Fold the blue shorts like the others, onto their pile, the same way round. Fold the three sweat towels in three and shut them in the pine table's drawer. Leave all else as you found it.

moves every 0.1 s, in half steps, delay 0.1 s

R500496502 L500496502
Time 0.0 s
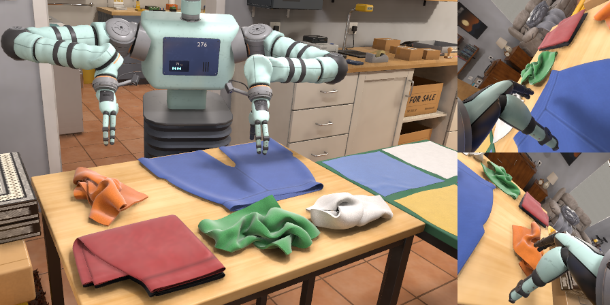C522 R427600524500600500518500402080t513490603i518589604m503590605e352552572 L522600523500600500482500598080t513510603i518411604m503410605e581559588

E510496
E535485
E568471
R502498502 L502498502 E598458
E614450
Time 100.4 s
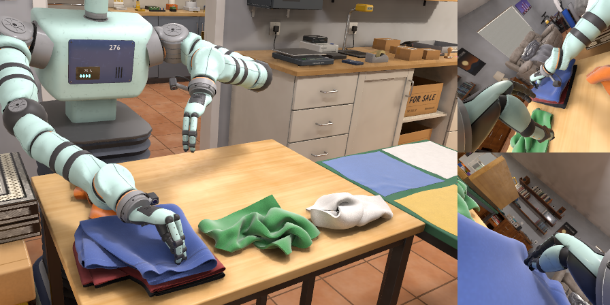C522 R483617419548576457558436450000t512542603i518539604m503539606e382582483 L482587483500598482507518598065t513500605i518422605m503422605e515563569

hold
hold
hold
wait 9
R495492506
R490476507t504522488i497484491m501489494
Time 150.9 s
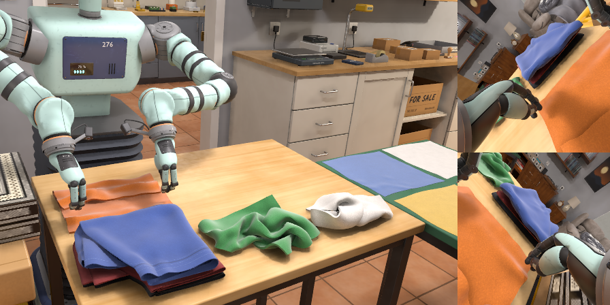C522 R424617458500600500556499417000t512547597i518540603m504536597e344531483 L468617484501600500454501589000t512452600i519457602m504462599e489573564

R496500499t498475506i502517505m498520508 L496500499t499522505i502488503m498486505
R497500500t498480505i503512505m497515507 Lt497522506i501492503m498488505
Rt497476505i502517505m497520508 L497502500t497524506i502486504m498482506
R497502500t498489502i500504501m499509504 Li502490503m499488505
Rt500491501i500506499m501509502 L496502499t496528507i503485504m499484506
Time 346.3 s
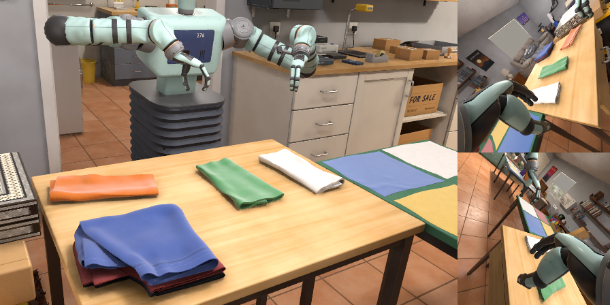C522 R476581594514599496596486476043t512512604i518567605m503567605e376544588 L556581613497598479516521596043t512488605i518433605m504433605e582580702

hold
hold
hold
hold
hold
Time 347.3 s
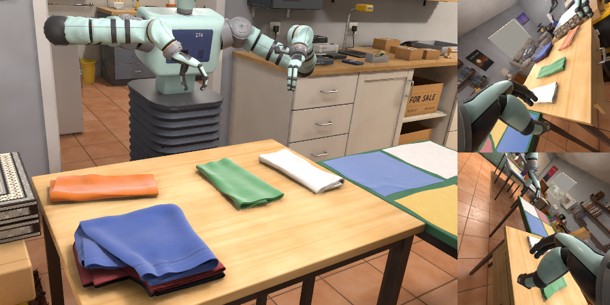C522 R475582596514599497596486476043t512512604i518567605m503567605e374544592 L555582614497598480516521597043t512488605i518433605m504433605e580580707

R485510494498502496500
R472526481495506492500t500502500
R461542468493510489500t500501500i500499500m500499500
R453552461492512486500t500501500i500498500m500498500
R452556460493512484500t500504500i500497500
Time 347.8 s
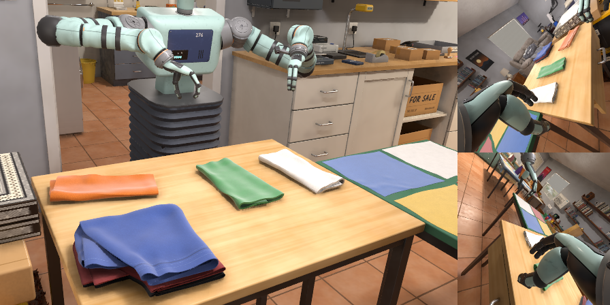C522 R469589590520598492593479471042t513513604i518567605m503567605e367545596 L555582614497598479516521597043t512488605i518433605m504433605e580580707

R454556464490512485500t500501500i500498500m500498500
R459554471490514485500t500504500i500498500
R464552479492514486500t500499500i499500500
R469550486490514485500t500504500i500498500m500499500
R471548494489514484500t500499500i500500501
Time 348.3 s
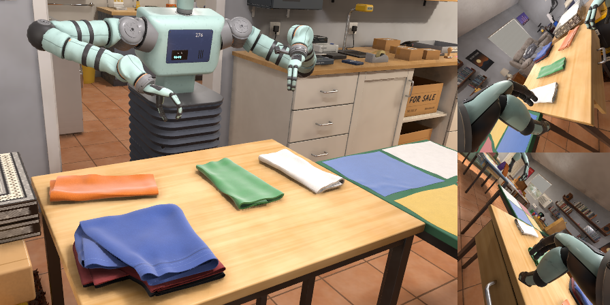C522 R459605581532593482585463462037t513515604i518564605m503565605e355550606 L555582614497598479516521597043t512488605i518433605m504433605e580580707

R473546498490514482500t500504500i500497500m500499500
R475546499490516482500t500500499i500499500
R477544500488516481500t500499500m500499500
R478542501488516481500t500499500m500498500
R478542501488516481500
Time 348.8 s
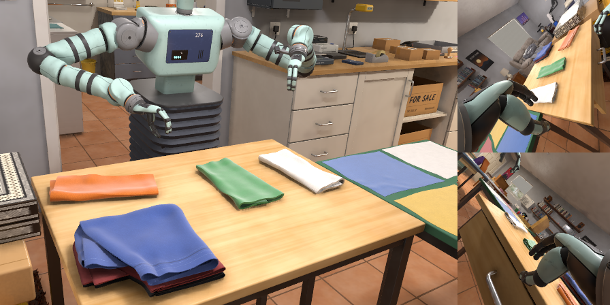C522 R452617580544584469571446456034t513516604i518563605m503563605e347573619 L555582614497598480516521597043t512488605i518433605m504433605e580580707

R482542503488518481500m501500500
R486542504490518482500t500504500i500496500m500499500
R490542501490516482500t501500500i500499500m499500500
R495542501488516481500t500504500i500497500m500498500
R499542502488516481500t500499500i500501500m500499500
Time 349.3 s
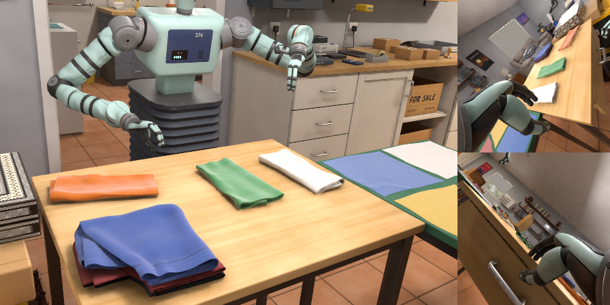C522 R448629579552571453553430452031t513518604i518561605m503562605e350601646 L555582614497598480516521597043t512488605i518433605m504433605e580580706

R501542498490516482500
R504542493490516482500t500499500i500501500
R508538491490516482500
R510532492493514484500e618538555
R509526493495510488500e592524533
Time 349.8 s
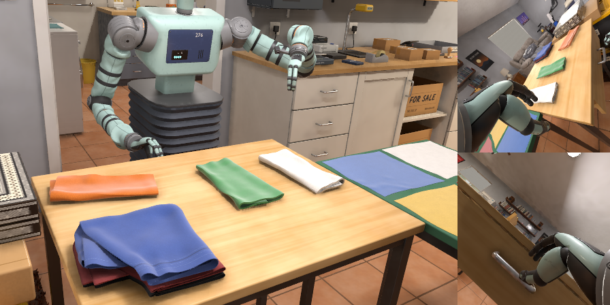C522 R450640577555557439534418454031t513518604i518561605m503561605e377622673 L555582614497598480516521597043t512488605i518433605m504433605e580580706

R506518497495508492500e562512518
hold
R500500500499502497500
hold
hold
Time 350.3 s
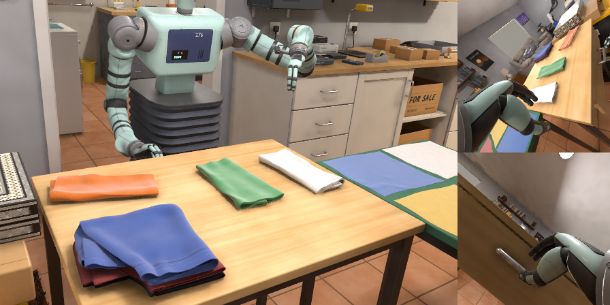C522 R451644576555552435527415455031t513518604i518561605m503561605e392625679 L555582614497598479516521597043t512488605i518433605m504433605e580580706

R503500495i500499500
R508504491t500504500i500497500m500499500
R514510485t500502500i500498500m500498500
R516514481t500505499i500497499
R516512481t500501500i500499500m500498500
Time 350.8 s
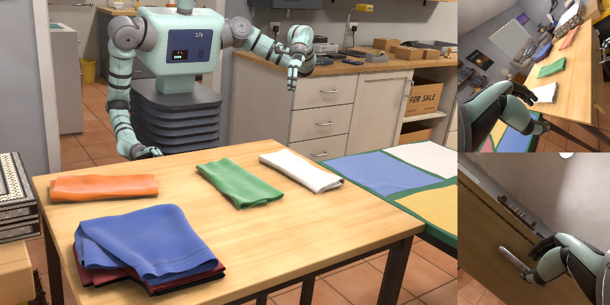C522 R453646573555552435527415455027t513520604i518559605m503560605e394626676 L555582614497598480516521597043t512488605i518433605m504433605e580580706

R515510483t500503500i500497500m500499500
R510508487t500507499i500495499m500498499
R505504491t500501500i500499500m500499500
R502500497t500498500i500502500
hold
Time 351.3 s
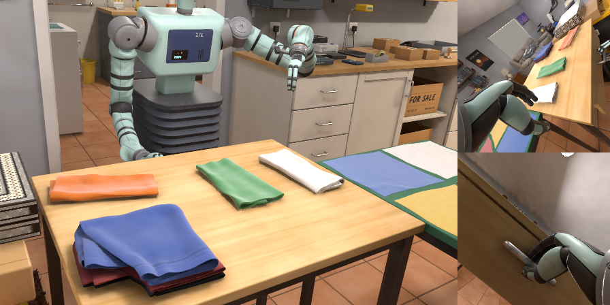C522 R457649569555552435527415455019t513525604i518555605m504558605e398627672 L555582614497598480516521597043t512488605i518433605m504433605e580580707

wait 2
Rt500502500i500498500m500498500
Ri500499500m500499500
Rt501511498i500493499m500496499
Rt500499500i500499500m500500501
Rt500507498i500495499m500497499
Rt499497501i500501500m500499500
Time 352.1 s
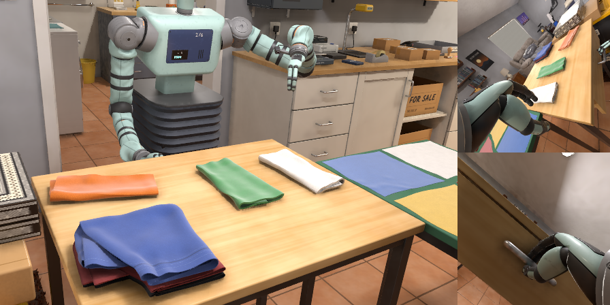C522 R457649569555552435527415455014t513527603i518553605m504555605e398627672 L555582614497598480516521597043t512488605i518433605m504433605e580580707

Rt500503499i500498499m500498499
Rt501511497i500493498m500496499
Rt502522491i499486495m500493497
Rt503523490i499485495m500492497
Rt502519492i499488495m500495498
Rt503520491i500487495m500495499
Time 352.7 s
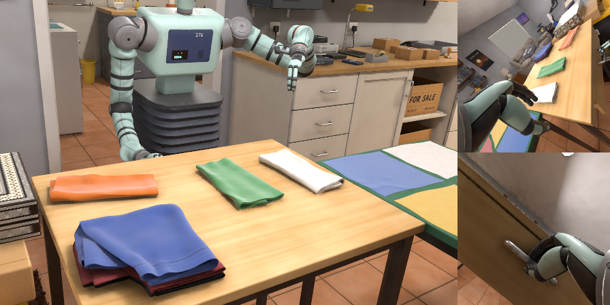C522 R457649569555552435527415454006t513531603i517549604m503550603e398627672 L555582614497598480516521597043t512488605i518433605m504433605e580580707

Rt503523489i500485494m500495498
Rt503525488i499484493m501493497
Rm501493497
Ri499483493
R497496501
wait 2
R493496508
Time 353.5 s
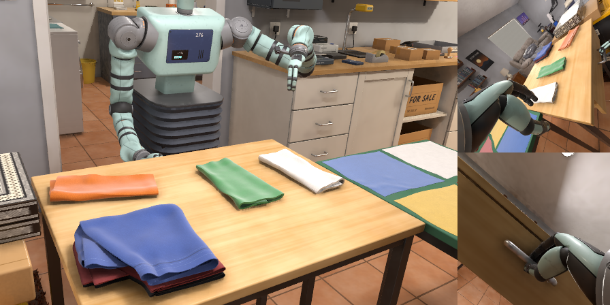C522 R457649569555552435527415455005t513531603i515548604m504549604e398627672 L555582614497598480516521597043t512488605i518433605m504433605e580580707

R489496515
R484496523
R481496528
R480496530
R480496530
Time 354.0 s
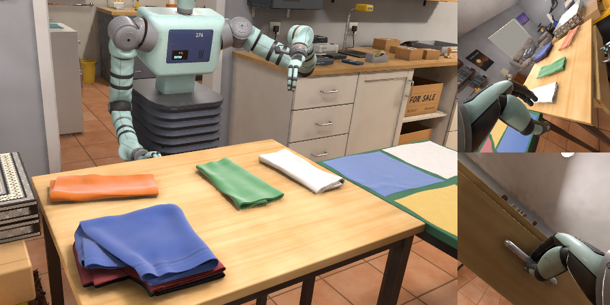C522 R454649574555552435527415455005t513531603i515549604m504549604e397626676 L555582614497598480516521597043t512488605i518433605m504433605e580580707

R480496530
R480496530
R480496530
R480496530
R481496528
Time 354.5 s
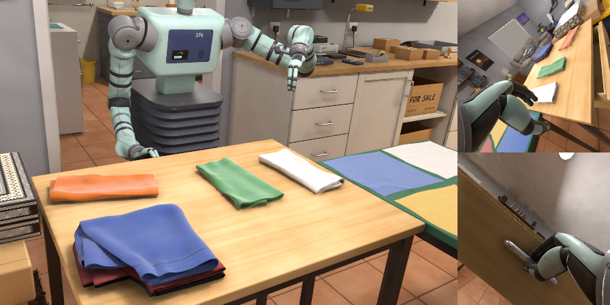C522 R450649581555552435527415454005t513531603i515549604m504549604e394624683 L555582614497598480516521597043t512488605i518433605m504433605e580580707

R483496525t502525488i502483492m500494498
R486496520
R489496515e488496509
R492496509i503482491e489498503
hold
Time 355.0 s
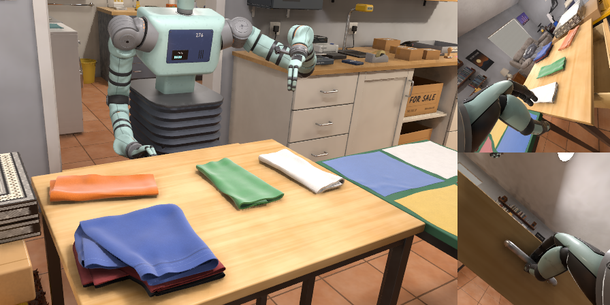C522 R447649586555552435527415454004t512532603i514549604m504549604e392622688 L555582614497598480516521597043t512488605i518433605m504433605e580580706

hold
R496496502
R495496504
R491496511
R489494519t503525487i500483492m500493497
R484492528
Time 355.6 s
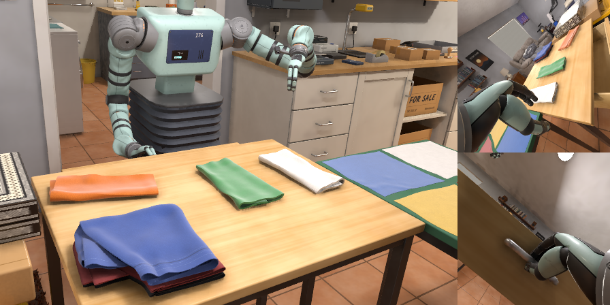C522 R446650587555552435527415454000t512534603i516546603m504546603e391622689 L555582614497598480516521597043t512488605i518433605m504433605e580580706

R480492534t503524488i499485494m500497499
R478490538i497489495
R478490538
R479490536
R479490536t504524487i500487493e477480524
